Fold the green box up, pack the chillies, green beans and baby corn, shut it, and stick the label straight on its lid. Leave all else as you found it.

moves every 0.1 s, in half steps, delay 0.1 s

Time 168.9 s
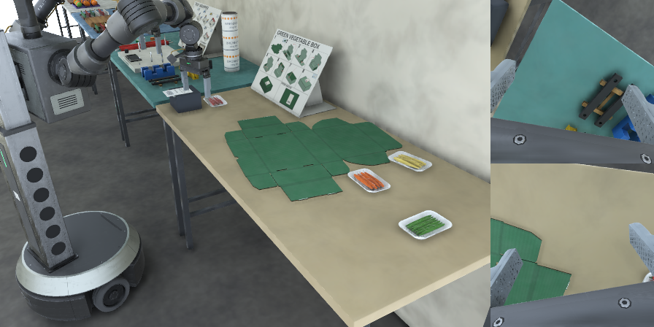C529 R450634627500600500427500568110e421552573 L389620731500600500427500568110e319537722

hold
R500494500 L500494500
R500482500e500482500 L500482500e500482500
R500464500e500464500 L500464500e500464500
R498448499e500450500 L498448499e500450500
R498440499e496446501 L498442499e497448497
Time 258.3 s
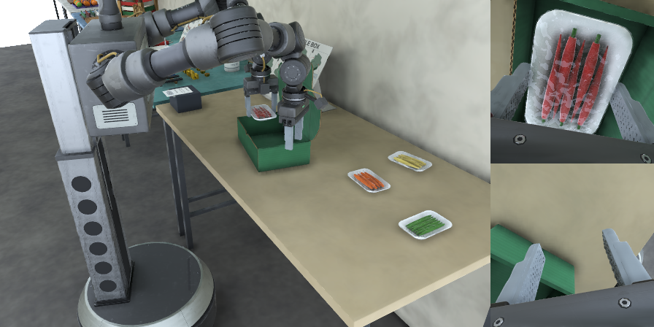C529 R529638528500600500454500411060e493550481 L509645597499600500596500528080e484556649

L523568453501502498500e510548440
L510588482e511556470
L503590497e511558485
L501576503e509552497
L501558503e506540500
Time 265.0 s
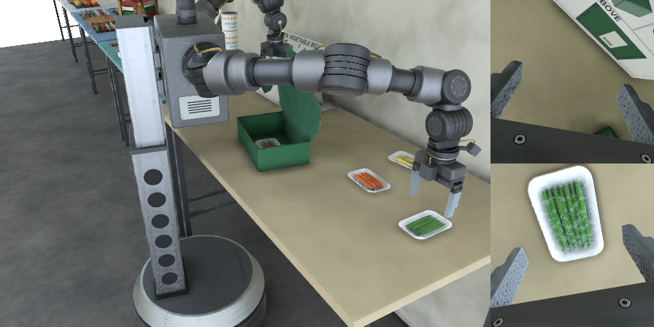C529 R610655472499600500546500411097e549569475 L526636682500600500583500445097e489548728

R495498496501498498500
hold
hold
hold
R501524503
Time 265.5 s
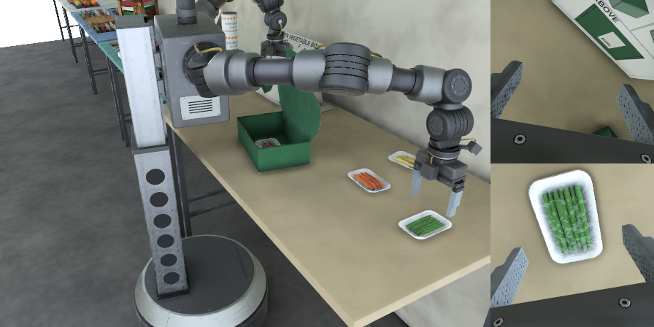C529 R610654472500600500547500412097e550569476 L525636681500600500583500445097e490548728

R497548503500502500496
R494568505
R498572506e506556495
R499568504
R499558502500502500496
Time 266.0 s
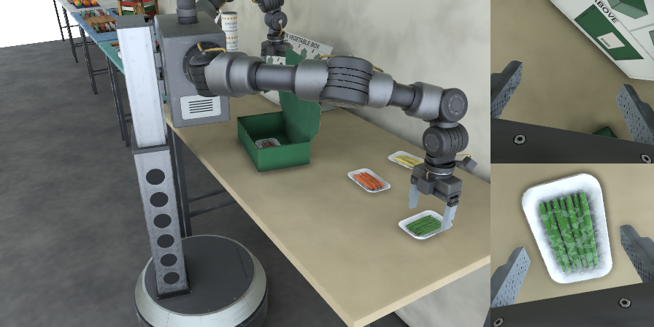C529 R610667473500600500546500411093e551575475 L526636682500600500583500445097e490548728

R500534500
R500512500500500500496
hold
R500498500500500500496
hold
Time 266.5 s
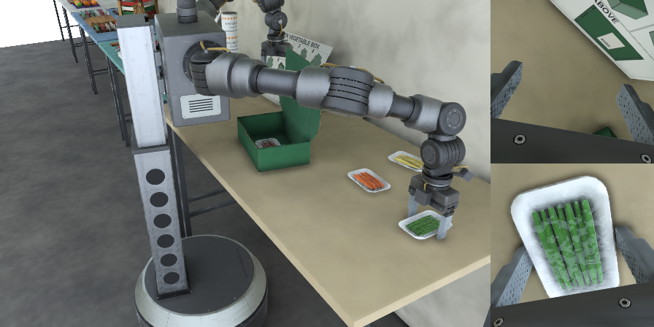C529 R610673473500600500546500411081e552581476 L526636682500600500583500445097e491548728

R500500500500500500496
hold
R500500500500500500496
R500500500
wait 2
R500478500
R499458504
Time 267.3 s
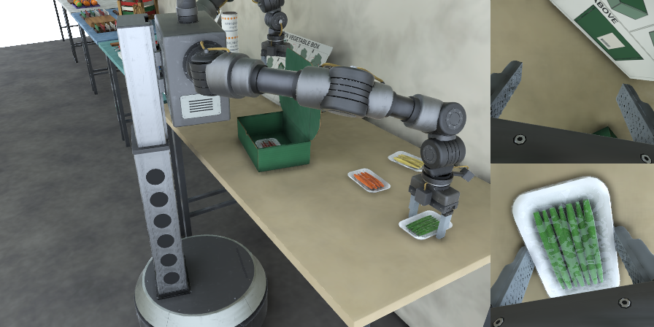C529 R610673473500600500545500411080e552581476 L526636682500600500583500445097e491548728

R501442517501508498500
R503442537500518500500
R508452568500532500500
R513466594499544502500
R516476612500552500500
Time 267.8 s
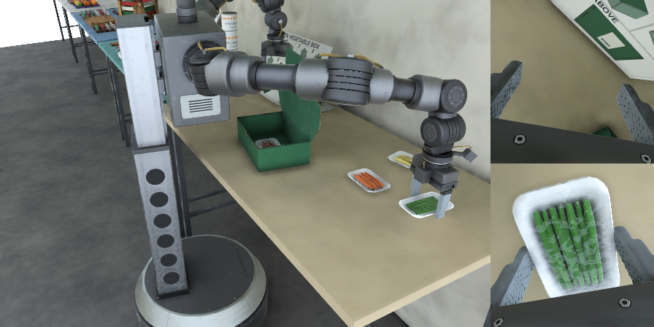C529 R611661482500600500532500405080e552575476 L526636681500600500583500445097e491548728

R517478612500554500500e528480553
R517476612500554500500e529474561
R520474611500552500500e531472570
R524474612502554501500e533482577
R526480611502554501500e532484585
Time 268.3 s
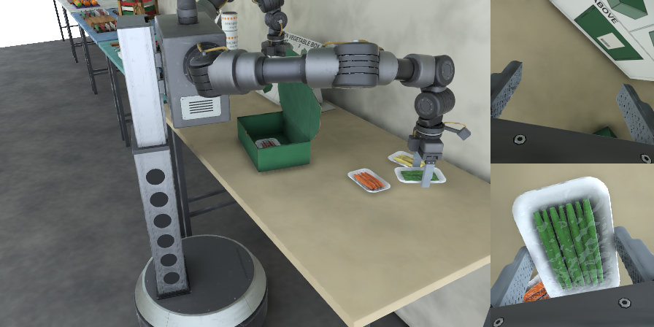C529 R615655509500600500488500401080e558571489 L526636682500600500583500445097e490548728

R526488611500554500500e530492591
R528496613500554500500e529502597
R526508613500554500500e527514603
R526516611500552500500e522520605
R526524606500550500500
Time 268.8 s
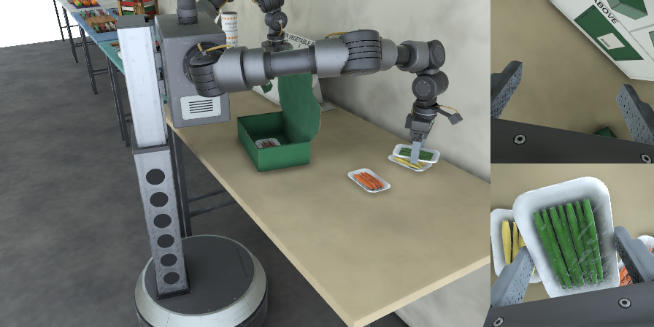C529 R622654535500600500446500416080e566570511 L526636682500600500583500445097e490548728

R523526599501546498500
R517524581501538498500
R511518560500528500500
R507508531500516500500
hold
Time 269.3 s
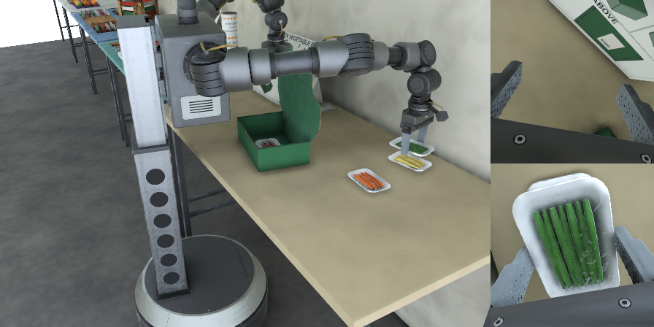C529 R626659555500600500422500437080e568578535 L526636682500600500583500445097e490548728

hold
hold
hold
hold
R500520500
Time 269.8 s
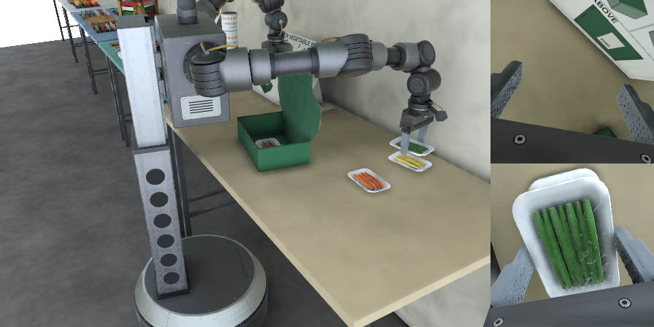C529 R627659556500600500422500438080e568579538 L526636682500600500583500445097e490548728

R500540500
R498550499
R500542500500500500525
R500526500
hold
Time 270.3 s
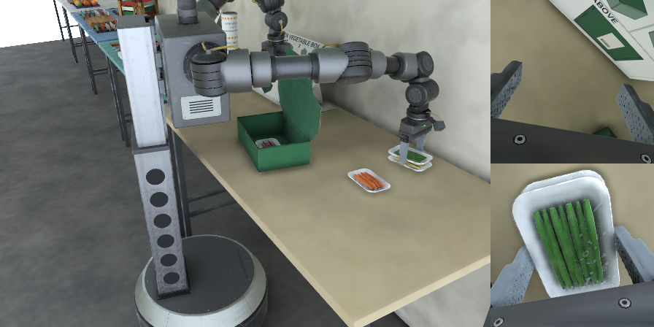C529 R627668556500600500422500438080e568584539 L526636682500600500583500445097e490548728

hold
hold
hold
R500502500
R500508500
R500516500
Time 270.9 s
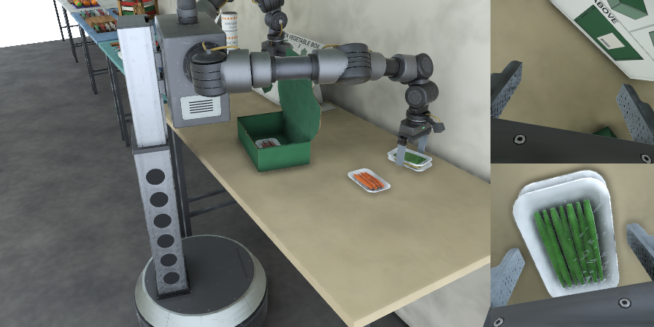C529 R627669556500600500422500438105e568585539 L526636682500600500583500445097e490548728

hold
hold
hold
R498500499
hold
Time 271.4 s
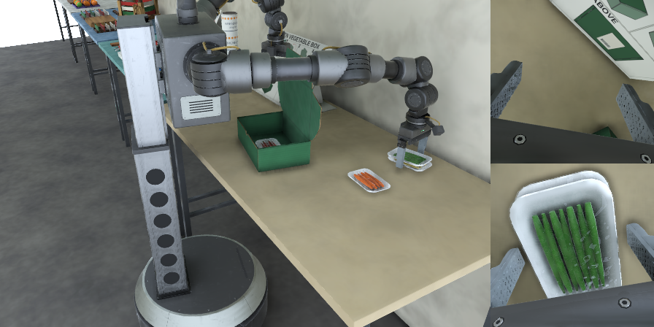C529 R627671556500600500422500438105e568587540 L526636682500600500583500445097e490548728

hold
hold
R500506500500500500496
R500512500
R500512500
R500504500500500500496
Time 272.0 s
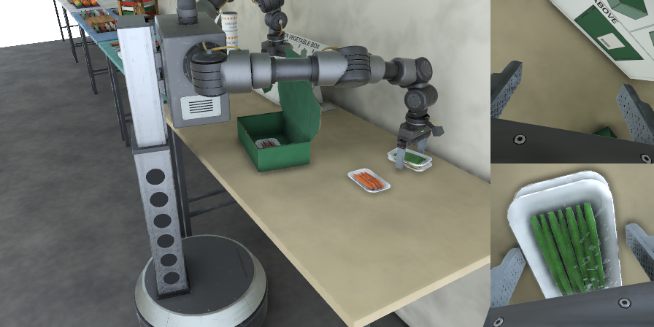C529 R626672556500600500422500438101e568587540 L526636682500600500583500445097e490548728

R500500500
R500500500500500500496
hold
R500500500500500500496
hold
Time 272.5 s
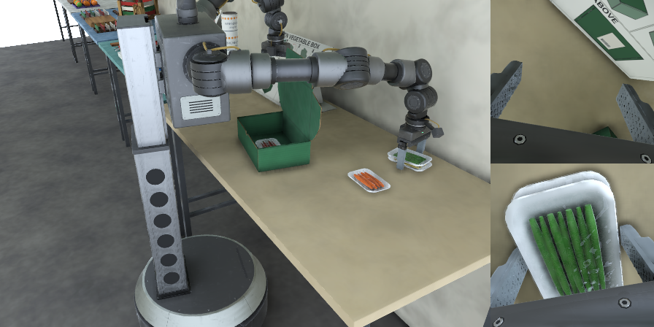C529 R627673556500600500422500438093e568588541 L526636682500600500583500445097e490548728

R500498500500500500496
hold
R500498500500500500496
hold
R500500500500500500496
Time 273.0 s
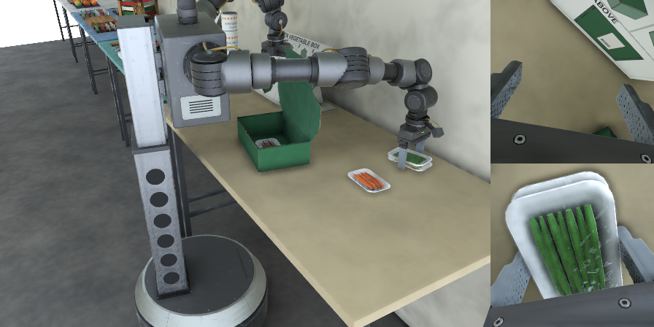C529 R627673556500600500422500438081e568588541 L526636682500600500583500445097e490548728

hold
R500492500500500500496
R500474500
R497454495500496500500
R493442489500484500500
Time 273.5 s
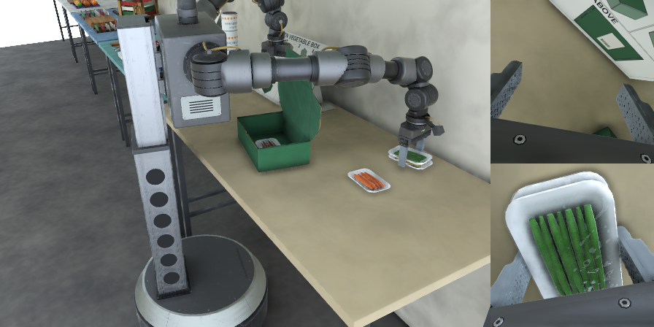C529 R627670556500600500422500438081e568587540 L526636682500600500583500445097e490548728

R488446479500468500500
R484456472500450500500
R480470464500438500500
R478476462500434500500
R477478459500432500500
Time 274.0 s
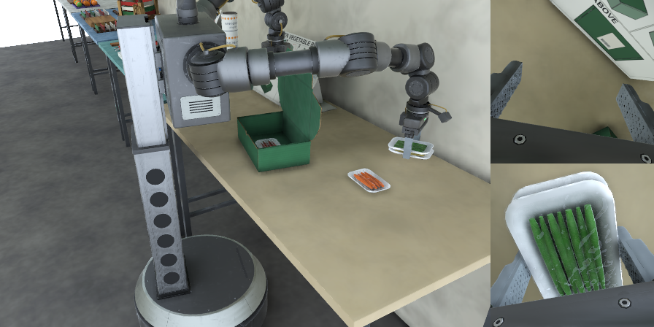C529 R623659550500600500448500414081e568575528 L526636682500600500583500445097e490548728

R478478462502432501500
R478478462500432500500
R478476462500432500500
R478478462499434502500e485462460
R478478462499436502500e485470460
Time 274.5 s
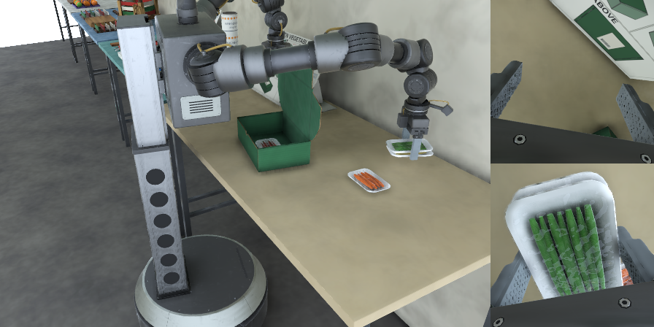C529 R618654540501600500503500400081e566567514 L526636682500600500583500445097e490548728

R480482469500444500500e489480463
R487486475500458500500
R491490482500472500500
R496494492500486500500
R498498499
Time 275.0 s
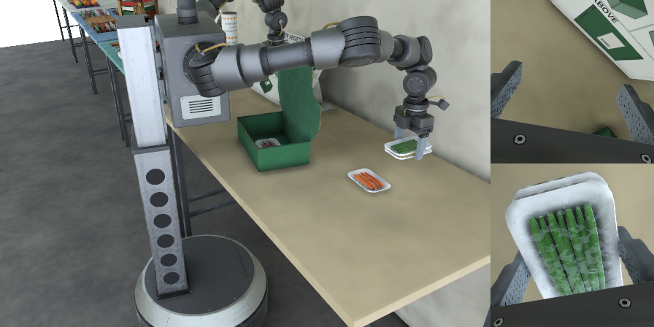C529 R615651534500600500539500408081e563562506 L526636681500600500583500445097e490548728

hold
R500500500
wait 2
B498500500
B491500499
B480500496
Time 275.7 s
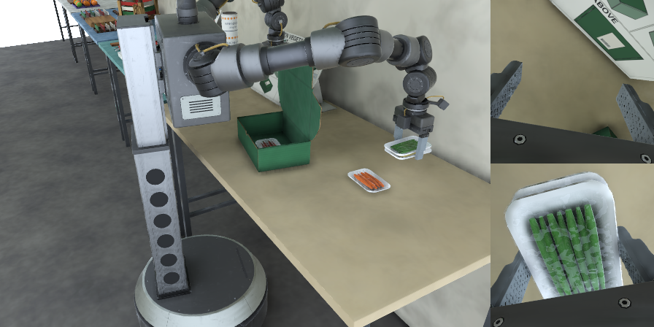C529 R615651534500600500540500408081e563561506 L526636682500600500583500445097e490548728

B468500493
B458500490
B449501489
B441501488
B435501488
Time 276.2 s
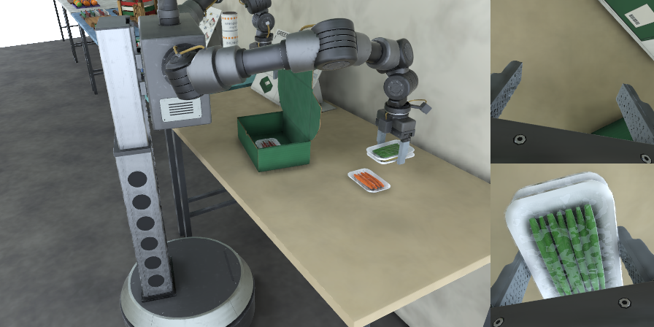C529 R597651527500600500538500407081e545561499 L511636676500600500582500443097e476548723

B432501489
B430501488
B428501488
B431501489
B436501490
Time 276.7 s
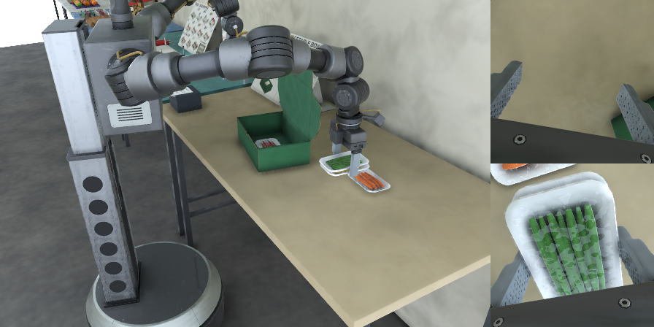C529 R560651512500600500534500406081e506561487 L480636665500600500580500440097e448548714

B441501491
B447501492
B456500493
B467500495
B478500497
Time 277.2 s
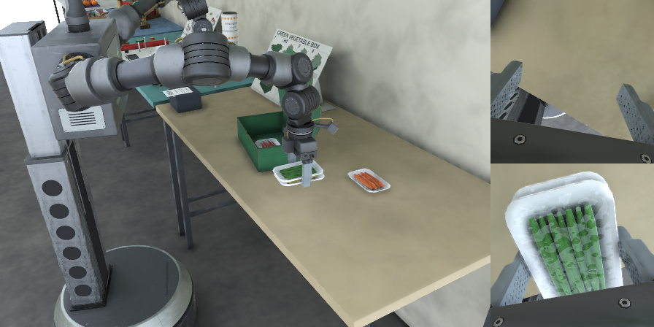C529 R528651501501600500531500405081e474561478 L454636657500600500578500437097e424548707

B490500497
hold
hold
hold
hold
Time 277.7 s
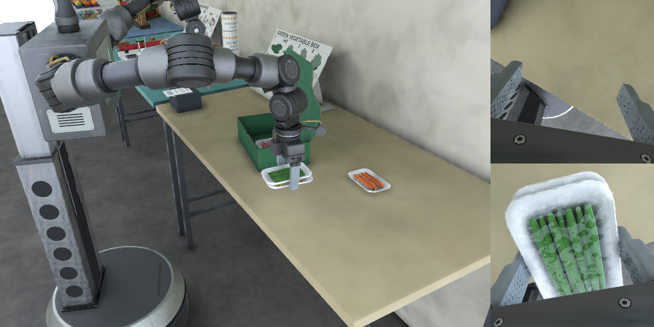C529 R523651499500600500530500405081e468561476 L450636655500600500577500436097e420548705

hold
hold
hold
hold
hold
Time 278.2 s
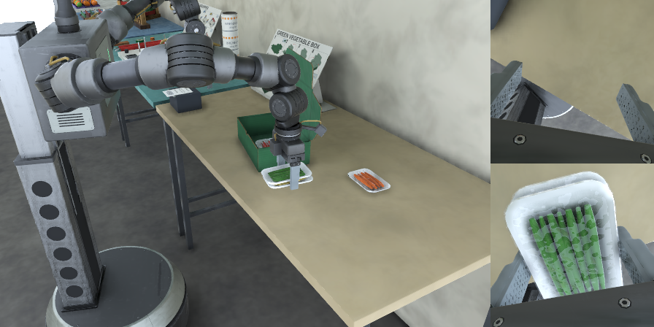C529 R523651499500600500530500405081e468561476 L450636655500600500577500437097e419548705

R496494520500512500500
R495492544500524500500
R493488575500540500500
R492486594500550500500
R488480605500556500500
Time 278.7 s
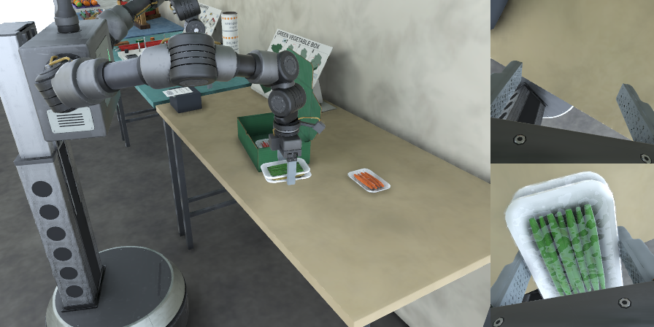C529 R522650506500600500516500401081e469562480 L450636655500600500577500437097e419548705

R486480607500558500500e514490563
R486478607500558500500e512484571
R485476608502560501500e508476576
R483472608502558501500e505478577
R481472609502560501500e501476578
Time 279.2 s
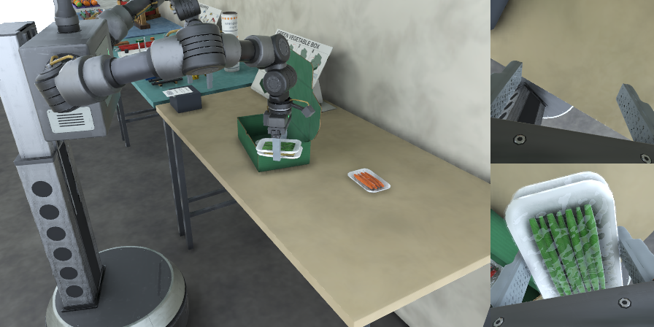C529 R519645532500600500469500405081e473559495 L450636655500600500577500437097e419548705

R481476607500558500500e499482584
R483484610500560500500e500496588
R484496610500558500500e498504594
R486508611500558500500e495512597
R488518612500558500500e491522602
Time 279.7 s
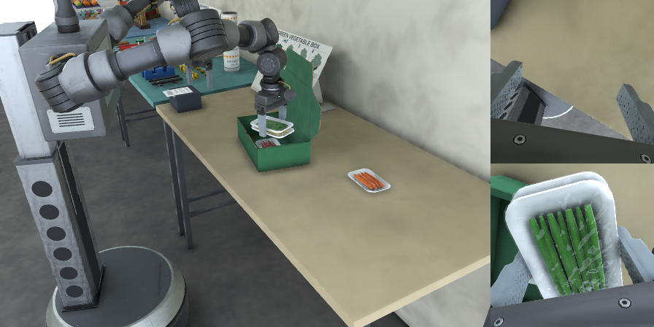C529 R515640558500600500428500431081e473556515 L450636655500600500577500437097e419548705

R488526612500558500500e486528607
R489540601502552501500e486540600
R493556582500544500500
R497574549501528498500
R500584521
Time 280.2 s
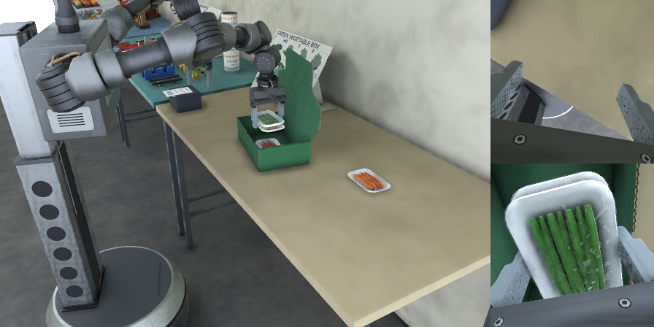C529 R513648583500600500405500468081e470564540 L450636656500600500577500437097e419548705

R502574501
R501560498
R498544499
R497538501
R500522500
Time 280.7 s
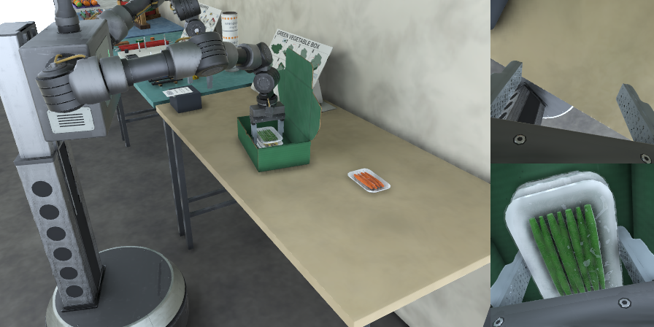C529 R513665585500600500404500473081e471576543 L450636655500600500577500437097e419548705

R501510498
hold
hold
hold
hold
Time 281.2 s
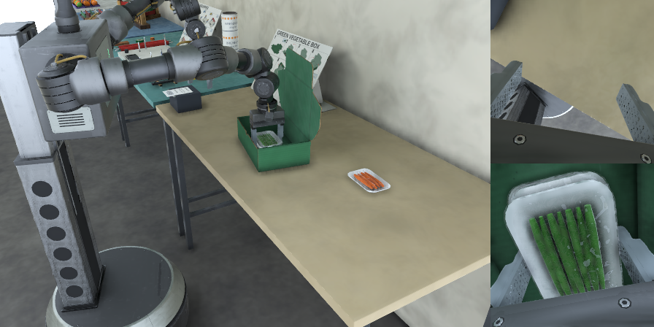C529 R513668585501600500404501473081e471579543 L450636655500600500577500437097e419548705

hold
R501500498
hold
hold
hold
R500500500500500500516
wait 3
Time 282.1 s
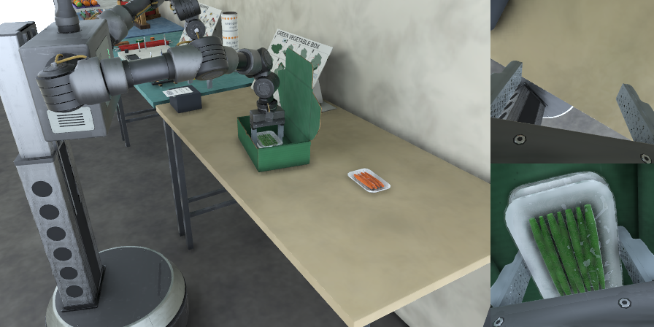C529 R513668585501600500404501473083e471579543 L450636655500600500577500437097e419548705

hold
hold
R500496500
R500484500
R500466500
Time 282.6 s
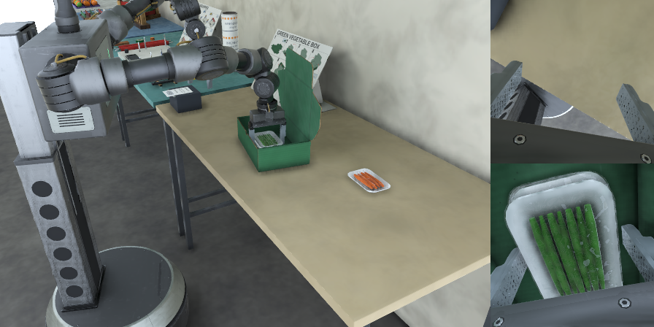C529 R513668585501600500404501473097e471579543 L450636655500600500577500437097e419548705

R498444499
R498426499
R498416499
R501418498
R500432500
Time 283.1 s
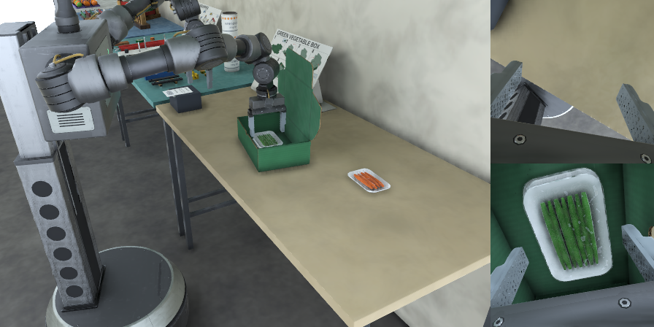C529 R513654585501600500404501473097e470570542 L450636655500600500577500437097e419548705

R500448500
R498472499
hold
hold
hold
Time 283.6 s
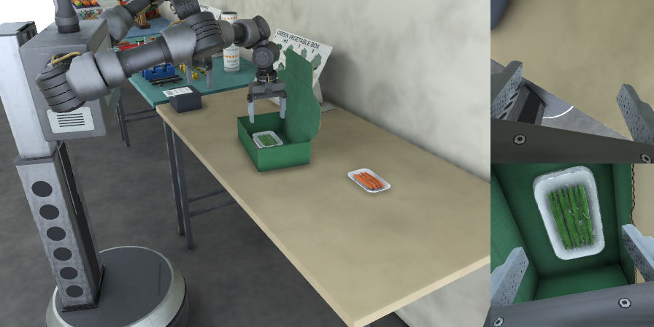C529 R513644585501600500404501473097e469563542 L450636655500600500577500437097e419548705

hold
R503494490503490499460 L509496499499506497460
R508488481503478497460 L518494495499514496460
R515478467506462494460e508462446 L534488492498522493460
R517474459507450492500e508458433 L543486488497528491460
R519468452509442490460 L554482488495534488462
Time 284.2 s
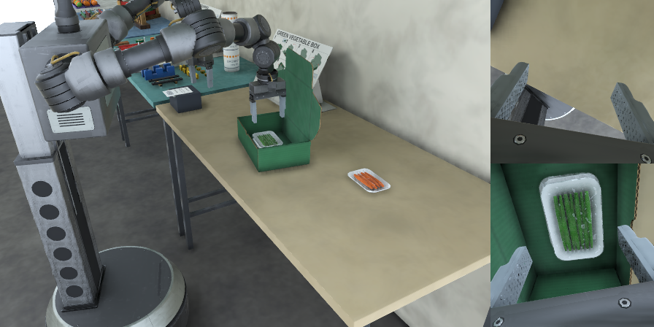C529 R514642582502600502408503461082e470560537 L453635655502600499572498431078e420548705

R520468450509438490473 L557482486495540488500
R522468450507438490500 L561480485495542488500
R524468451508438488500 L561480485496542486500
R525470453508440488500 L561480485496540486500
R526470451509438486500 L561482485496540486500
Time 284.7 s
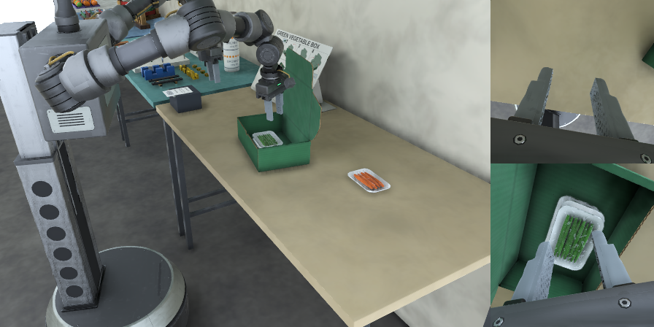C529 R519635571508599511438514422040e470551519 L466631651510599493546489412040e422548703

R527472454507438485500 L561480485497540484500
R531472453507438485500 L561480485497540484500e508494488
R533474456505440485500 L561480485498540485500
R535474456505440483500e495496455 L560480487499540483500
R534476458506440481500e500506454 L559480487499540483500
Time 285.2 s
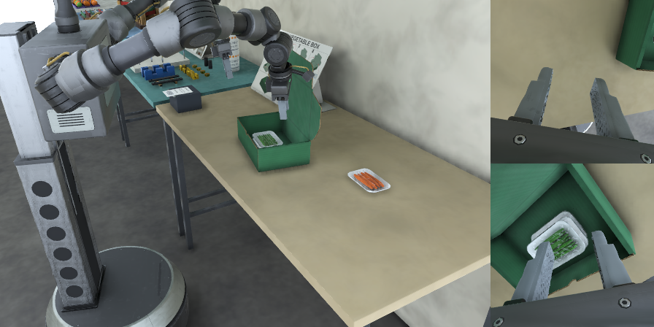C529 R526628559511597522487523404040e469546505 L481626648518597485513483402040e425547700

R533478460506440481500e500506460 L559480487499540483500
R535478463504440480500e499508468 L561480485499540483500
R535478467505440478500e499506477 L561480485500538481500
R534478473505442478500e500506481 L559480485500538481500
R532476477505442476500e500506485 L559478487502538482500
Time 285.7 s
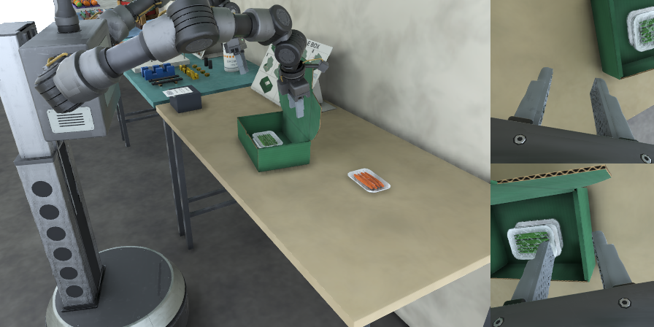C529 R534622550513594532538525411040e469547497 L496621645525594477478483404040e428547697

R531476480506442475500e503506490 L560478487502538480500
R530480484506442475500e504510495 L559480485502538480500
R531478489506442475500e504510499 L561480485500538479500
R530478492504442474500e505510506 L559480485502538480500
R530478492505444472500 L556480488502534480500
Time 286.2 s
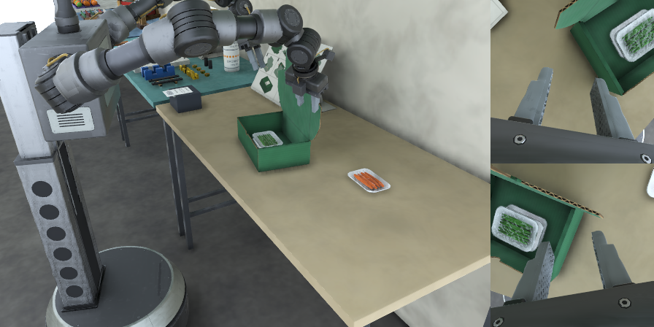C529 R542617546513590543579517441040e469549495 L510616641531590469446490416040e432547691

R527480494506446475500 L548482488502532482500
R521484494505456478500 L538486491500524485500
R514488496503468484500 L528490492502518488500
R507494498502482492500 L515494498
L504496499
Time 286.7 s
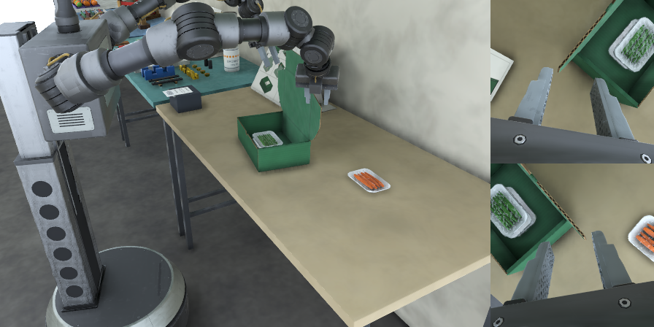C529 R548613544511586550597501477040e470551497 L521613638535586462427499431040e436547686

hold
L498500499500502500500
L500500500
hold
hold
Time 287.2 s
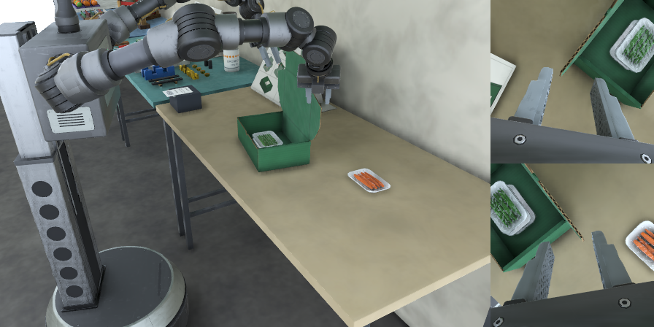C529 R548612544510585551598500480040e470552497 L522612638535585462426500433040e436547686

hold
R503516511500502500500 L509518492
R507536525 L519536485
R508556536500502500500 L526554477
R506560535500506500484 L525556474498496499485
R490544524500518500500 L504544474498482499500
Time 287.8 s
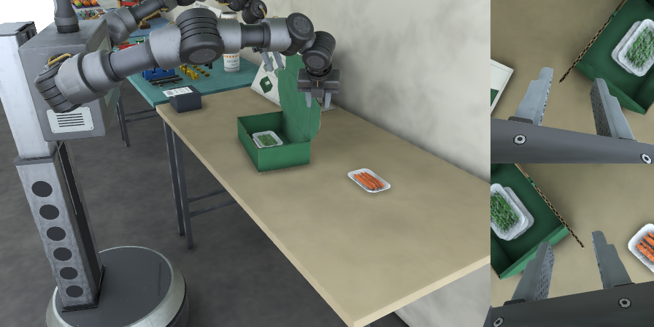C529 R549618548511585551598500479040e472555500 L525618636535585461426500433040e440551683

R472522510500530500475e491496443 L482522476500466500474
R462500501501542498500e485488426 L469502478501456498500
R462496501501548498500 L469498478500452500500
R470496508500550500500 L480496477500450500500
R476500511500550500500 L486498477500450500500
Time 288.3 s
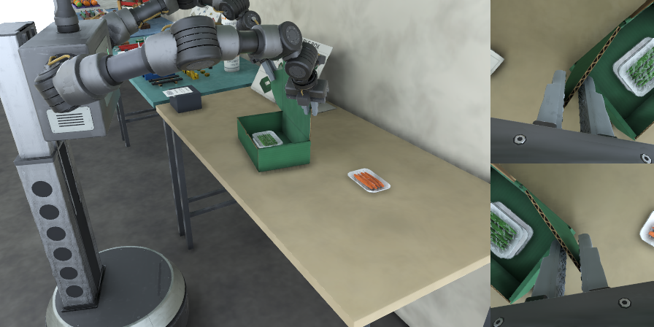C529 R544624550524585547589500455015e470555488 L522624631544585472446500416015e440553684

R476500516500550500500 L487498475500450500500
R476498516500552500500 L487498475500448500500e517480453
R478496518500552500500 L487496473500450500500e520478441
R478498523500552500500 L492498470501448498500
R480500525500552500500 L497498470500448500500
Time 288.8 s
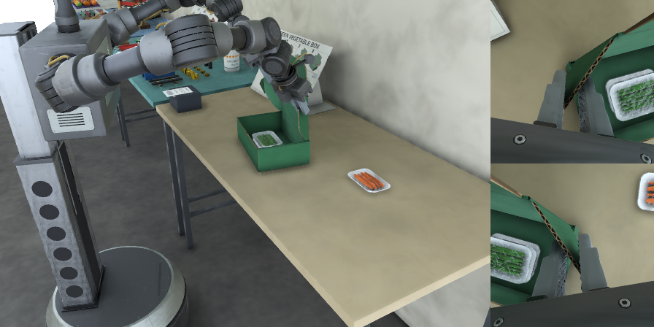C529 R538624553541585533563500423014e469553485 L519624625551585491484500401015e443550676

R483500528500550500500 L499498468500450500497
R485500529500544500500 L501498471500456500500
R488500526500536500486 L500498473500464500487
R490500518500518500500 L500500481500482500500
R493502510500502500500 L497500489500498500500
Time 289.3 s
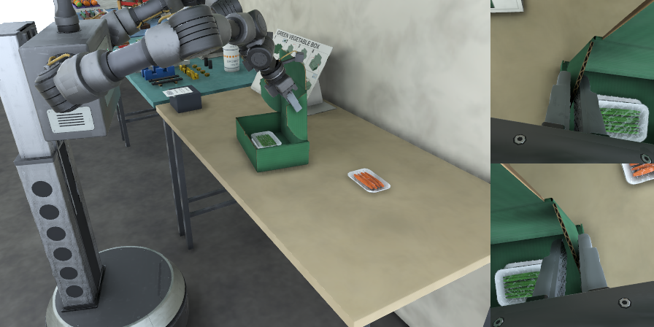C529 R535623559550585516530500405014e470551496 L518624619551585511521500402003e449548659

R495502503 L497500495500506500500
hold
hold
R496502507501496503500
hold
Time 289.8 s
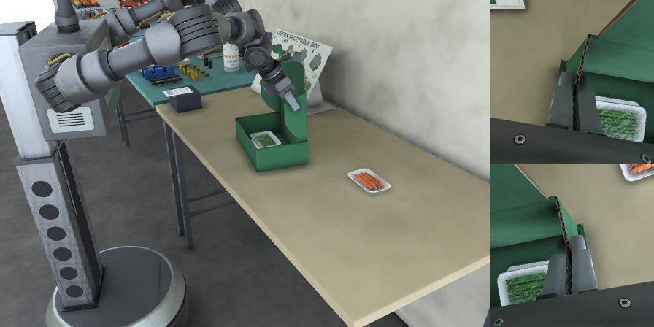C529 R534623559551585515528499404002e470551497 L518624618551585512523500403002e449548657

hold
R483510501502496494500 L487506490502502492500
R470518497502494486500 L471514485505502485500
R456528493503494482500 L458524481506502481500
R452536491503496484500e499512470 L455532477505502485500e503502484
